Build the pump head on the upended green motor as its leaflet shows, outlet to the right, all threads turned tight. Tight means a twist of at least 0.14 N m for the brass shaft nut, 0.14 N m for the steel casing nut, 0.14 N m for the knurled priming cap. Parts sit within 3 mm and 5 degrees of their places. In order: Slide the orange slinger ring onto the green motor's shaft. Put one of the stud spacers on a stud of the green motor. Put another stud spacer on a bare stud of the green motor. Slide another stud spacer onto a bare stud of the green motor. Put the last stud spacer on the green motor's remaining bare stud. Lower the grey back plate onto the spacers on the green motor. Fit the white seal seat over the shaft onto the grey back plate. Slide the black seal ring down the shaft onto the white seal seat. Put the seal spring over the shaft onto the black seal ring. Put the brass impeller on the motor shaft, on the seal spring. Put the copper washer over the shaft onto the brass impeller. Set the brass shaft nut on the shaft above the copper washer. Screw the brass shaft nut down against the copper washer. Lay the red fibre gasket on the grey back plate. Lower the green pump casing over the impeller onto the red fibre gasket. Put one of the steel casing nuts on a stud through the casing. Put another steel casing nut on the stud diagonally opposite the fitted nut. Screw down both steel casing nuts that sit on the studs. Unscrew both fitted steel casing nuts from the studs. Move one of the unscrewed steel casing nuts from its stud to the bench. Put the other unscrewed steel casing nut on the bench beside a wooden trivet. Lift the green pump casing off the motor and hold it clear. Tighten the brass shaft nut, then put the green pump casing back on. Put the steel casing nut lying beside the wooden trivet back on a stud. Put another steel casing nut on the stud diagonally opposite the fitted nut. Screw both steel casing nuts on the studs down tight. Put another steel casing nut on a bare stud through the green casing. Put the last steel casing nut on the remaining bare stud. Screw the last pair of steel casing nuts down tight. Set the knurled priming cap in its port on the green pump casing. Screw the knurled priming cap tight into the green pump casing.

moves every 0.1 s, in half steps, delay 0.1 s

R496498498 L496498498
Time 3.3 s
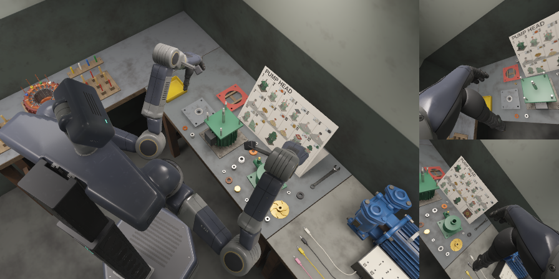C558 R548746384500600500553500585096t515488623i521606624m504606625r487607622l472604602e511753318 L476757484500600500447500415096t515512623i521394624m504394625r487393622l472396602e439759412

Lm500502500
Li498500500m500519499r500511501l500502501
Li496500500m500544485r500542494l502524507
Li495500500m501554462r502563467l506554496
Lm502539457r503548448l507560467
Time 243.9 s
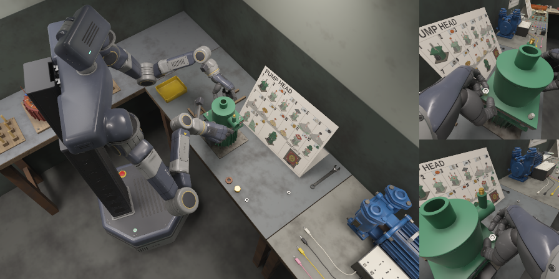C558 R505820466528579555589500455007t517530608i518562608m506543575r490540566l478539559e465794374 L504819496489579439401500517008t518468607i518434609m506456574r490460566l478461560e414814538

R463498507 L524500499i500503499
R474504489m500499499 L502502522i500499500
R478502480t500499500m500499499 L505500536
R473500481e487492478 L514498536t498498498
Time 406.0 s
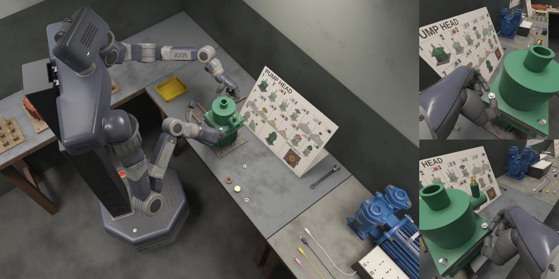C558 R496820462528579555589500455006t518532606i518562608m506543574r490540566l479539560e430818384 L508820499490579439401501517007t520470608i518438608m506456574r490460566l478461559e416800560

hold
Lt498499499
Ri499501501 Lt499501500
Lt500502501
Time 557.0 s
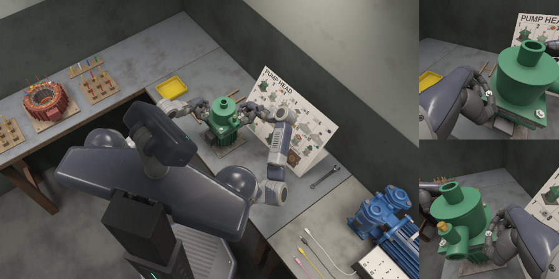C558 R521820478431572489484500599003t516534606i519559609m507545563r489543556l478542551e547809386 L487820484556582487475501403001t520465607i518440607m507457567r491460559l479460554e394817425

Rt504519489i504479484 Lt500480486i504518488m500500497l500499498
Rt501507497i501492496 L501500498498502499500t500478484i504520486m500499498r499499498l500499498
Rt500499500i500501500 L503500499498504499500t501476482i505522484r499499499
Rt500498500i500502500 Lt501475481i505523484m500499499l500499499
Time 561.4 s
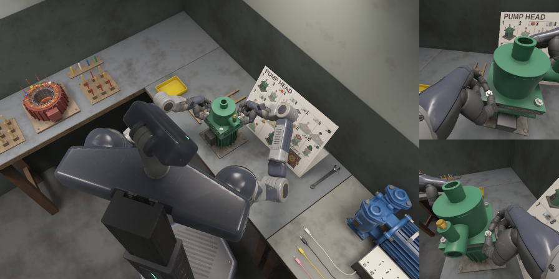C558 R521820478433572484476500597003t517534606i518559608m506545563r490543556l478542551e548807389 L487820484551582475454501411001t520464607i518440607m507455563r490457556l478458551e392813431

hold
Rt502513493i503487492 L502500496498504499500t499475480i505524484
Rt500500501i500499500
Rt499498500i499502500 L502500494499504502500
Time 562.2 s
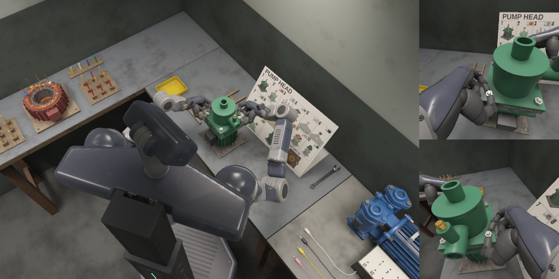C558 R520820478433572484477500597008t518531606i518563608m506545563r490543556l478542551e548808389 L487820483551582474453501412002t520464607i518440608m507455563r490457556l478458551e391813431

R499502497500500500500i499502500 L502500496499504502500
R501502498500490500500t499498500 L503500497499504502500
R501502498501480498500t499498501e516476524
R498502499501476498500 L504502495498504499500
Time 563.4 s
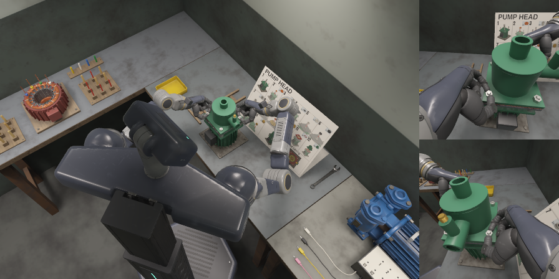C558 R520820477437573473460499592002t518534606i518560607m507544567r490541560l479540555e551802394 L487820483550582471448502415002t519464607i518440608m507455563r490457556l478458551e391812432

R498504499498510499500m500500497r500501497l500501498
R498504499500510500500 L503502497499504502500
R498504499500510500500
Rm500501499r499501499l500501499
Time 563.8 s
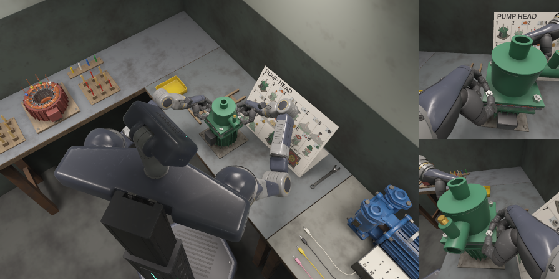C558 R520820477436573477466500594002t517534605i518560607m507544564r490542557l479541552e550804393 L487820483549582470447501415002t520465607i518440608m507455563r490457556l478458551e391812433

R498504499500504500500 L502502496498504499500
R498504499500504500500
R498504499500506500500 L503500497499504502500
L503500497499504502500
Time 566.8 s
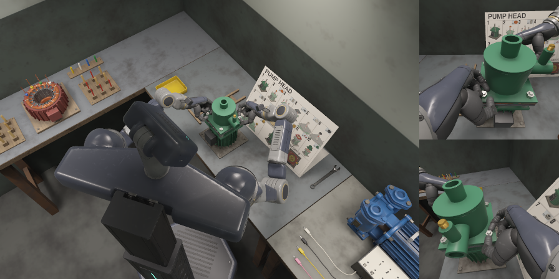C558 R520820478433573485478500598003t518535606i519559607m507545563r490543556l478542551e548808388 L489820481546582466440501420006t518468607i518437608m507457572r490459564l478460556e391811435

R497504501500504500500 Lt499504500i499498500
R497504501500506500500 Lt499503499i500502500m500499503
L497500501i500504500m500498503l500500501
R497504501498504499500 L493500506t500499499i500501499l501501501
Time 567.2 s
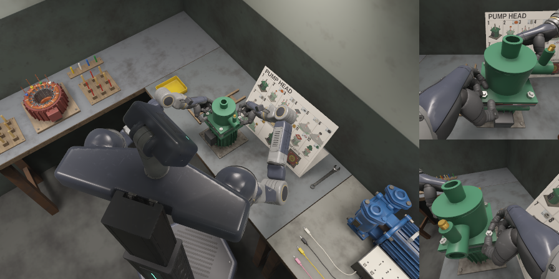C558 R520820478433573487481499598003t518535605i519559607m507545563r490543556l478542551e547809387 L489820481546582466440501420013t517473606i517433608m506457573r490460566l478460558e391811435

R497504501498506499500 L492502510t501494498i501504498m500499499r500500499l501501500
L493500508500498500500t501490497i501507497m500500497r500500497l500500497
R498504499500504500500 L494498504500488500500t500490497i501508497m500500497l501500497e495502496
R498504499500504500500 L496500500500476500500t499504502i499497502m500500501r500500502l500500502
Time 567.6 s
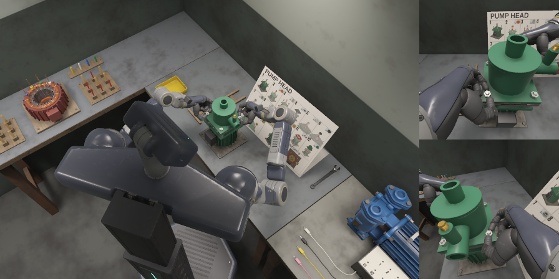C558 R520820478433573489483500599003t518534606i519559607m507545563r490543556l478542551e547809386 L487820483547582467443500418004t518466604i518439606m506456572r490460563l479461557e391811435

R498504499500506500500 L498500499500470500500t499507502r500500502l500500502
L499500497500470500500t499507502i499495502r500500502l500500502
R498504499500504500500 L499500497500470500500t500502501l500500501
R498504499500504500500 L499500497500470500500
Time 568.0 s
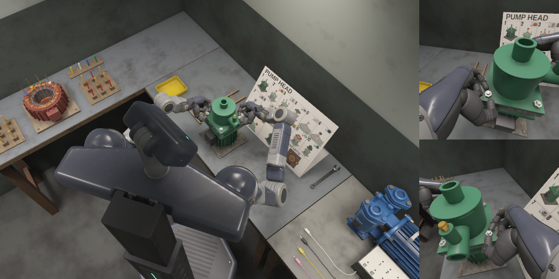C558 R520820478432573490485500599003t518534606i519559607m507545563r490543556l478542551e547810385 L487820483553582477460501408012t517472606i517434608m506456574r490460566l479461559e392814430

R498504499500506500500 L499502497500470500500
L499502497500472500500
R498504499500504500500 L499502497500482500500i500501500
R497504501498504499500
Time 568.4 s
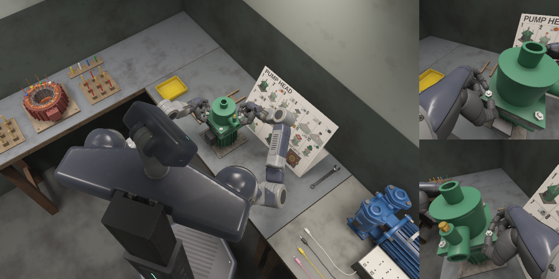C558 R520820478432573492488499599003t518535606i519559607m507545563r490543556l478542551e546811385 L487820483557582489481501402012t517472606i517434608m506456574r490460566l479461560e396818424

hold
hold
R497504501500504500500 Li500501500
Lt500499500
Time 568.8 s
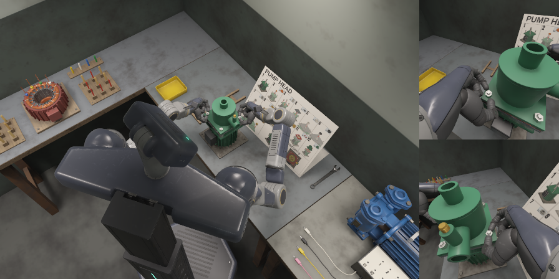C558 R520820478432573492489500599003t518534606i519559607m507545563r490543556l478542551e546811385 L487820483557582490481501402011t517472606i517434608m506456574r490460566l479461560e396818424

R497504501500504500500
R497504501500504500500 Lt500496500i500504500
R497504501500504500500 Lt500496500i501505500
R497504501500504500500t504522486i505478482 L500502500i501505500
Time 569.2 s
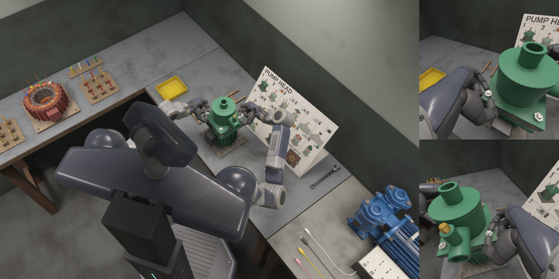C558 R520820478432573494491500600003t517535605i519559607m507545563r490543556l478542551e546811384 L487820483557582490481501402008t518469606i518437608m506456574r490460566l479461560e396818424

R497504501500504500500 Lt500498500i501505500
R497504501500504500500 Li499500500
R497504501500504500500 L501502498500504500500t499498500
R497504501500504500500 L501500498500508500500t499497500
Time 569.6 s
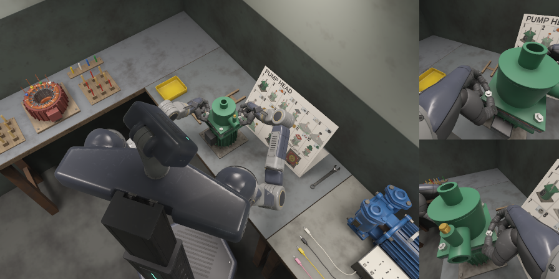C558 R520820478432573495492500600003t517535605i519560607m507545563r490543556l478542551e545812383 L488820483557582490481501402003t518466606i518439608m506456574r490460566l479461560e396818424

R497504501500504500500 L500500500500510500500t500497500i500499500
R497504501500506500500 L500502500500510500500t500501500i500501500
L497502501500510500500t501492495i502510495m500500499r500500499l500500499
R497504501498504499500 L497500501500510500500t502482489i504519489m500500497r500500497l501500497e488492513
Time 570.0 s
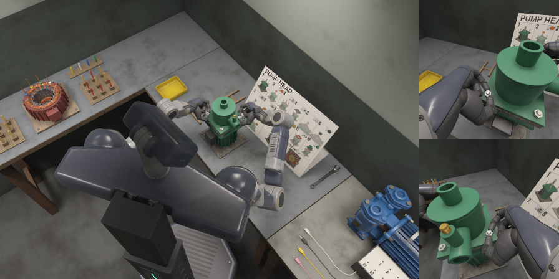C558 R520820478432573497494499600003t517535605i519560607m507545563r490543556l478542551e544812383 L488820483556582485473501404002t518465606i518439607m506456574r490460566l479461559e395817426

R497504501498504499500 L500500500500510500500t502479487i504520487
Rt505521487 L498500499500508500500t502480487m500500497r500500497l501499497
R497504501500504500500 L499500497500506500500t501484490i503516490m500500497r500500497
L501500498500506500500t501482489i503518489m500500497r500500497l500500498
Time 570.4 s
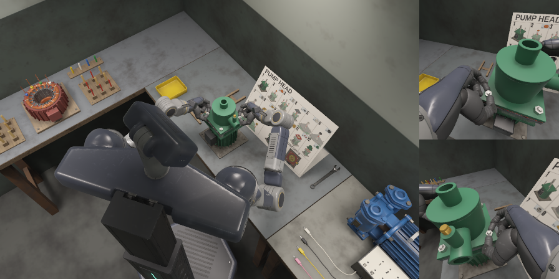C558 R520820478432573497495500600003t517535605i519560607m507545563r490543556l478542551e544812383 L487821483555582482468501405001t519464606i519440607m506456570r490460562l479460556e393816427

R497504501500506500500 Lt501480487i504520487m500500497r500500497l500500498
L501500498500504500500t501478484i504522484m500500497r500500497l500500498
R497504501500504500500 L501500498500504500500i504522485m500500497l500499498
R499504502500504500500 L499500497498504499500t501482488i504518489m500500497r500499498l500499498
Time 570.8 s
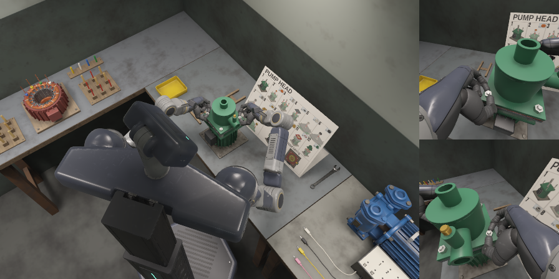C558 R520820478432573498498500600003t517534605i519560607m507545563r490543556l478542551e544813382 L487820483554582481465501406001t519464606i518440607m506456566r491460559l479460553e393815428

L501500498498504499500t500485490i503516491m500500497l500499498
R499504502500506500500 L501500498500504500500t501482488i504518489m500499498r499499499
L501500498500504500500t501480486i504520487r499499499l500499499
Lt501478484i505522485
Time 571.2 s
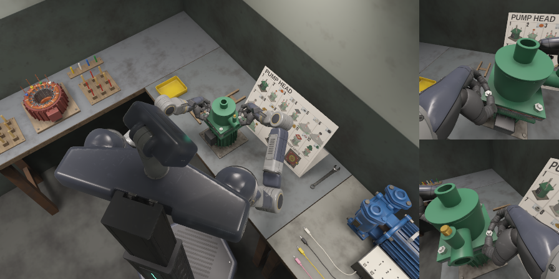C558 R520820478432573500499500600003t517534605i519560607m507545563r490543556l478542551e543813381 L487820483554582480463501407001t519464606i518440607m506455563r490459557l478459551e392815429

R499504502500504500500 L501500498498504499500t501477483i505523484r500498499
R499504502500506500500
L499500497499504502500
L501500498499506502500
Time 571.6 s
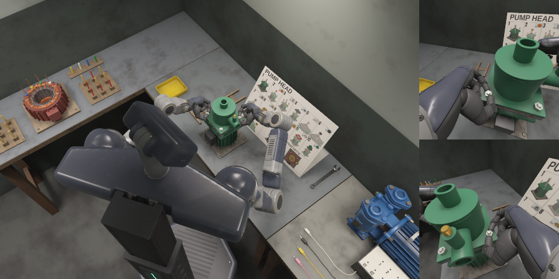C558 R520820478432573501501500600003t517534605i519560607m507545563r490543556l478542551e543814381 L487820483554582479462501408001t520464606i518440607m506455563r490457556l478458551e392815429

R499504502500506500500
L501500498500504500500
Rt506521489i505478481 L501500498500504500500
R498504504498504499500 L501500498498504499500
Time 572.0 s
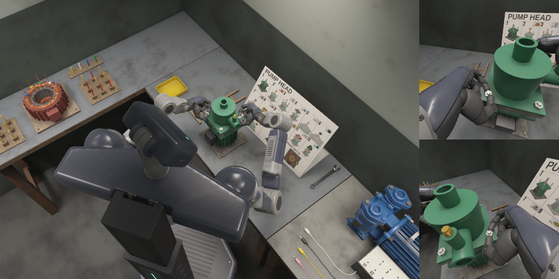C558 R520820478432573502503499600003t517535605i519560608m507545563r490543556l478542551e542814380 L487820483552582478459501409001t520464606i518440607m506455563r490457556l478458551e392814430

R498504504498506499500 L501500498498504499500
L501500498498506499500
R499504502
L501500498500504500500
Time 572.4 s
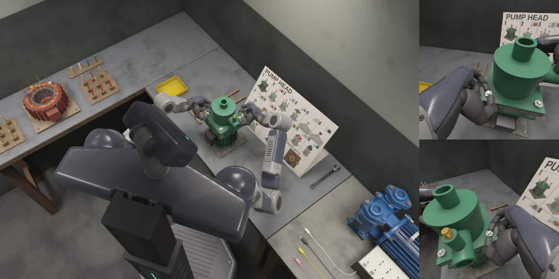C558 R520820478432573503504500600003t517534605i519559607m507545563r490543556l478542551e542814380 L487820483552582476457501410001t520464607i518440607m506455563r490457556l478458551e392814430

L502500496500504500500
hold
L501500498497504501500
hold
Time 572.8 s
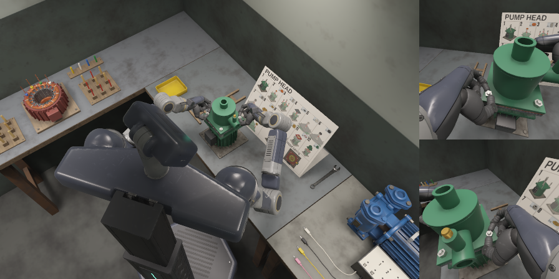C558 R520820478432573503504500600003t517534605i519559607m507545563r490543556l478542551e542814380 L487820483552582476456501410001t520464607i518440607m506455563r490457556l478458551e391814430

hold
Rt505517492i503483486 L499500497
Rt502506498i501493496 Lt500476482
Rt500499500i500501500 L499500497500504500500
Rt499497500i499502500
Rt499496501i499504500 L499500497498504499500
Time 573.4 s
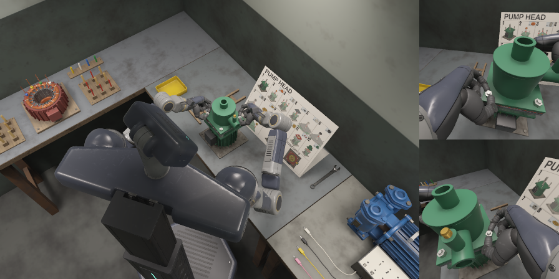C558 R520820478432573503505500600004t517533605i519559607m507545563r490543556l478542551e542814380 L487820483551582475455501411001t520464607i518440607m506455563r490457556l478458551e391813431

Rt499497500
Rt499497501i500503501
Ri500503501 L499500497499504502500
R499504497500488500500
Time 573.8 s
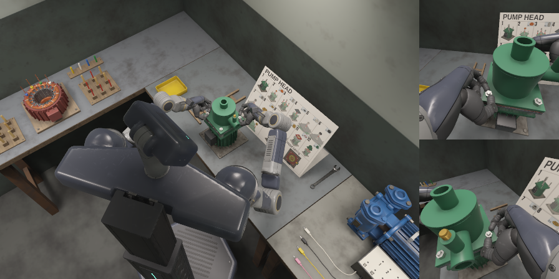C558 R520820478432573503505500600009t517530605i519562607m507545563r490543556l478542551e542814380 L487820483551582474453501411001t520464607i518440607m506455563r490457556l478458551e391813431

R498504499500476500500t499498501e525480519
R498504499500472500500t498498501 L499500497498502499500
R498504499500472500500 L499500497498504499500
R498504499500470500500t497498501
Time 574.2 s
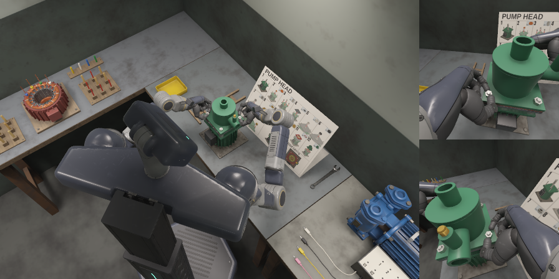C558 R520820478432573494491500600010t518529605i519564607m507545563r490543556l478542551e546811384 L487820483551582474453501412001t520464607i518440607m506455563r490457556l478458551e391813431

R498504499500472500500t499502501i499498501m500499511r500497510l501497508
R499504497500482500500t499503501i499496501
Rt500504501i500496501 L501500498498504499500t499477481
Rt499504500i500495500l500500502
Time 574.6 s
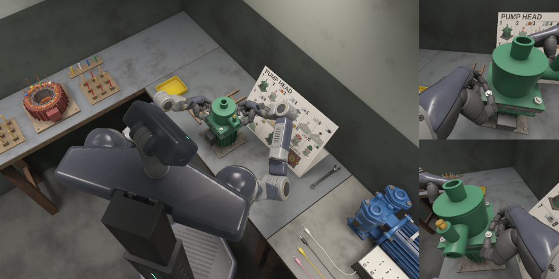C558 R520820478434573482473500596008t518530606i518562607m507543572r490540563l479539558e549806390 L487820483551582473452501412001t520464607i518440607m506455563r490457556l478458551e391813432

R499504497500502500500t499504500i500495500r500500501
R499504497500506500500t499498500i500495500 L501500498499504502500
R499506497500512500500t500503498i501496498
R499506497498514499500t501514493i503488492m500500498r500501498l500501498
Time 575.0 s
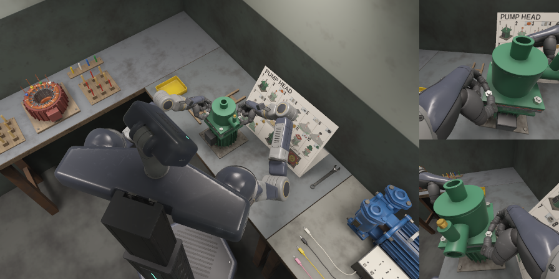C558 R520820478434573483474499597003t518532607i518557608m507543574r490540566l479539560e549807389 L487820483550582472450501413002t520464606i518440607m506455563r490457556l478458551e391812432

R500504496498514499500t503523487i505481486m500500497r500500497l501500497
R499504497500514500500t503525484i505478483m500500497r500500497l501501497 L501500498498504499500
R499506497500514500500t504526483i506476481m500500497r500500497l501501497
R499506497500512500500m500500497r500500497
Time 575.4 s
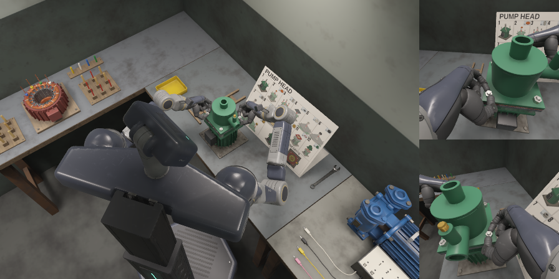C558 R520820478433573489483500599002t517533606i518558608m507544571r490540563l479539557e547809386 L487820483550582472449501414002t520464606i518440607m506455563r490457556l478458551e391812432

Ri506475480m500500497r500500497l500500498
R498506499499504502500 L501500498499504502500
R498506499497504501500m500500497r500501497l500500498
R498506499498504499500 L501500498498504499500
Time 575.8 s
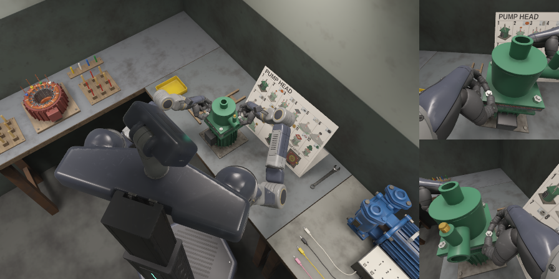C558 R520820478432573493488499599002t517534606i519558609m507544568r490540560l479540554e546811384 L487820483549582471448501414002t520464606i518440607m506455563r490457556l478458551e391812433

R498506499500504500500m500500497r500501498l500501498 L501500498498504499500
R498506499500506500500
hold
R500506500500504500500m500501499r500501499l500501499
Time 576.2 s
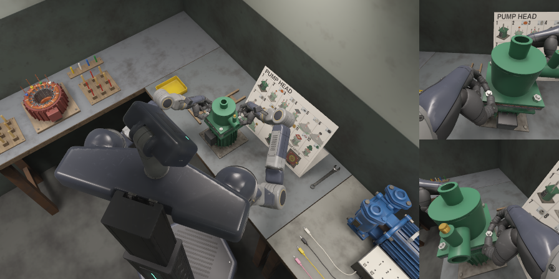C558 R520820478432573494491500600002t517534606i519558609m507544564r490541557l478541552e546811384 L487820483549582470447501415002t520464606i518440607m506455563r490457556l478458551e391812433

R499506502500504500500 L501500498498504499500
R499506502498506499500
L501500498499504502500
R500506500500504500500
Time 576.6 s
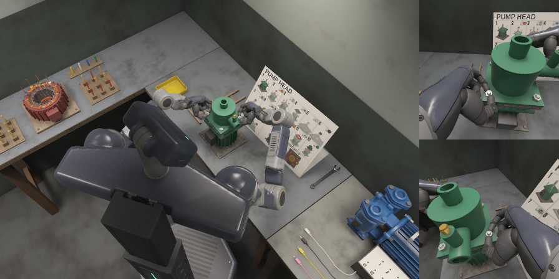C558 R520820478432573495493500600002t517534606i519558609m507545563r490542556l478542551e545811383 L487820483549582470446501416002t520464606i518440607m506455563r490457556l478458551e391812433

R500506500500506500500
hold
R499506502500504500500 L501500498498504499500t498476481
R499506502500504500500
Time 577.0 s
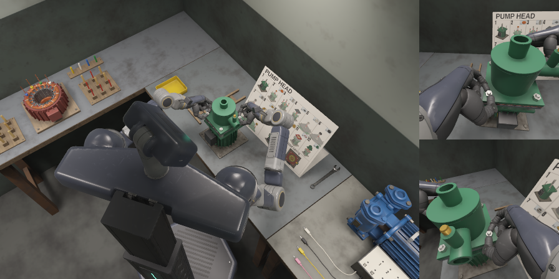C558 R520820478432573497495500600002t516534606i519558609m507545563r490542556l478542551e545812383 L487820483548582470445501416002t520464606i518440607m506455563r490457556l478458551e391811434

R499506502500506500500
hold
R499506502500504500500
Rt506525484i506474478r499501499
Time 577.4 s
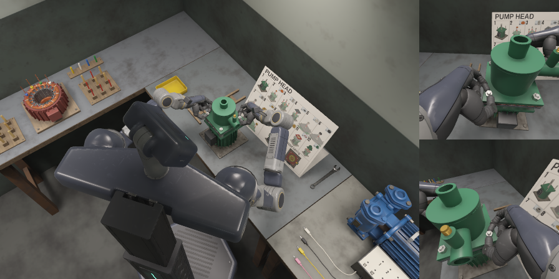C558 R520820478432573498497500600002t516534606i518558609m507545563r490542556l478542551e544812382 L487820483548582469444501417002t519464607i518440607m506455563r490457556l478458551e390811434

hold
hold
Lt499486491i503513493
Lt500499500i500501500
Lt500502500i499499500
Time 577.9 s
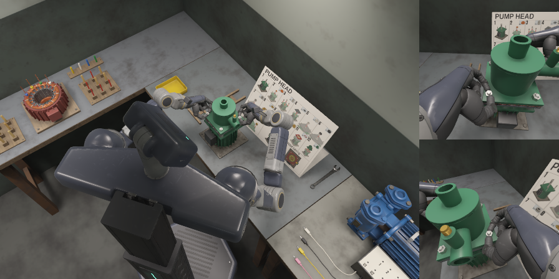C558 R520820478432573498497500600002t516534606i519558609m507545563r489543556l478542551e544813382 L487820483548582468444501417001t519464606i520440608m506455563r490457556l478458551e390811434

Lt501504501i498496500
Lt500504501i499496500
Lt499506500i499495500m500501503r500501502l500501501
Lt499505501i499496500m500501507r500503503l501503503
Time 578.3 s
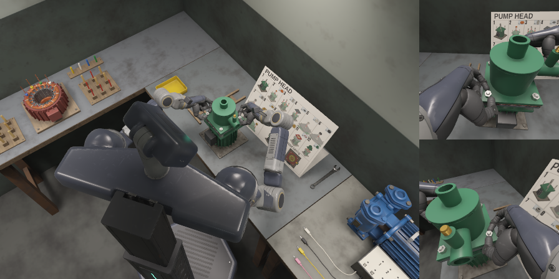C558 R520820478432573498497500600002t516534606i519558609m507545563r489543556l478542551e544813382 L487820483548582468444501417007t519468607i518436608m506455563r490457556l478458551e391811434

Lt498503499i499496500m500502507r500502506l500501504
Lm500500506r500501504l500501503
Lm500500505l500501505
Lt500499499i500501500r500500505l501501505
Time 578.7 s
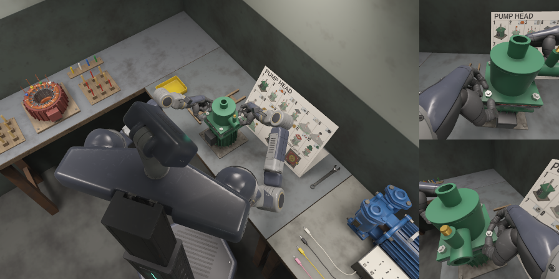C558 R520820478432573498497500600002t516534606i519558609m507545563r489543556l478542551e544813382 L487820483548582468444501417012t518472606i517432607m506457571r490460561l478460555e390811434

Rt506525485i506474477 Lt500496499i500504499m500500501r500500503l501500502
Lt500493498i501506498m500500497r500499498l501499498
Lt500493498i501506498r500500497
L499500497500492500500t501495498i501505498m500500497r500500497l501500497
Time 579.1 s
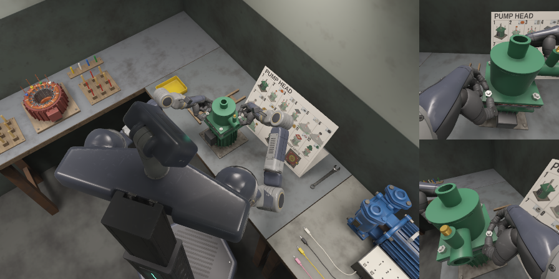C558 R520820478432573498497500600002t516534606i519558609m507545563r489543556l478542551e544813382 L487821483548582468444501417005t518467605i518437606m506457572r490459563l479460557e390811434

L499500497500480500500t500506502i499497502m500500502r500501503l500500502
L501500498500470500500t500507503i499496503r500500505l500500502
L499500497500468500500t500507503i499496503r500499503l500500502e507516477
L499502497500468500500i499497502m500500502r500500502l500500502
